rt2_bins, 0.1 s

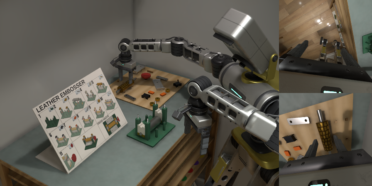R 367 -670 64, 0 0 -100, 61 -79 0, 53. L 369 165 264, 0 0 -100, 0 -100 0, 110. Base. Camera 862 1045 1045, -27 -81 -51, -95 32 -1

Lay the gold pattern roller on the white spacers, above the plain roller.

0 128 128 121 128 128 128 133 128 128 128 128 128 128 0 128 128 128
